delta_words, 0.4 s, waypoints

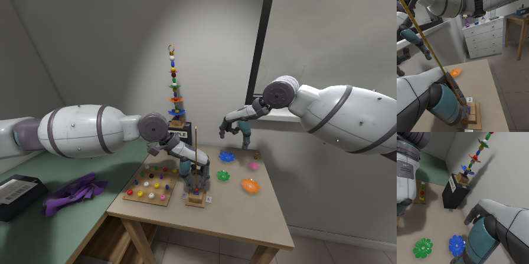R 148 313 474, -1 100 1, -69 -2 73, 62, tips 22 2 154, 21 114 155, 9 54 93. L -7 398 314, 5 97 -23, -98 0 -21, 0, tips 24 -46 152, 25 -68 152, 9 -56 78. Base. Head 10 30. Camera 1266, 0 50 87, 100 0 0

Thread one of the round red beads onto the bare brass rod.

R right 0 open 1t500500500i500500500m500500500 L down 3 tipaway 0 open 15t497514501i497485502m500502506 B500500500
